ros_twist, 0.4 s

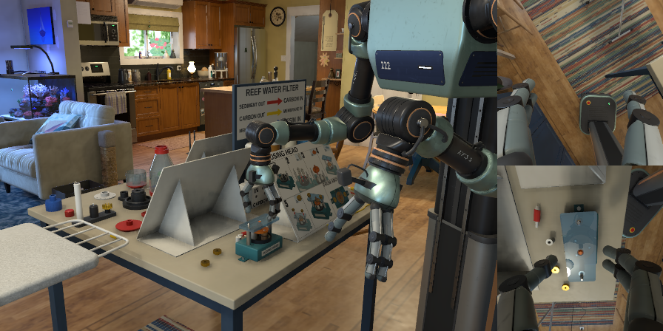R 334 -325 928, 0 0 -100, -56 83 0, 68, tips 0 -43 146, 12 42 147, -12 42 147. L 368 243 1062, 34 0 -94, 0 -100 0, 126, tips 0 75 145, 12 -74 147, -12 -74 147. Base. Camera 749 844 1386, -30 -92 -25, -95 31 1

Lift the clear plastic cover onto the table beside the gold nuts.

right_twist: {linear: {x: 0.000, y: -0.001, z: -0.006}, angular: {x: 0.00, y: 0.00, z: 0.00}}
right_gripper: {position: 0.069}
right_thumb: {thumb_x: 0.000, thumb_y: 0.000, thumb_z: 0.000}
right_index: {index_x: 0.000, index_y: 0.000, index_z: 0.000}
right_middle: {middle_x: 0.000, middle_y: 0.000, middle_z: 0.000}
left_twist: {linear: {x: 0.000, y: 0.000, z: 0.000}, angular: {x: 0.00, y: 0.00, z: 0.00}}
left_gripper: {position: 0.126}
left_thumb: {thumb_x: 0.000, thumb_y: 0.000, thumb_z: 0.000}
left_index: {index_x: 0.000, index_y: 0.000, index_z: 0.000}
left_middle: {middle_x: 0.000, middle_y: 0.000, middle_z: 0.000}
cmd_vel: {linear: {x: 0.000, y: 0.000}, angular: {z: 0.000}}
